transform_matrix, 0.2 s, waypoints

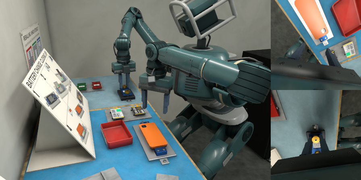R 298 -231 46, 0 -1 -100, -99 15 0, 24. L 347 105 81, 1 0 -100, 53 -85 1, 70. Base. Camera 755 670 442, -46 -80 -39, -86 50 -1
right matrix: -0.146 -0.989 -0.005 0.298 -0.989 0.146 -0.010 -0.231 0.011 0.003 -1.000 0.046; gripper: 0.024
left matrix: 0.849 0.528 0.010 0.347 0.528 -0.849 0.000 0.105 0.008 0.005 -1.000 0.081; gripper: 0.070
base: 0.000 0.000 0.000

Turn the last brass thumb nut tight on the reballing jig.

right matrix: -0.162 -0.987 0.000 0.299 -0.987 0.162 -0.016 -0.232 0.015 -0.003 -1.000 0.046; gripper: 0.018
left matrix: 0.849 0.528 0.009 0.347 0.528 -0.849 0.000 0.105 0.008 0.005 -1.000 0.081
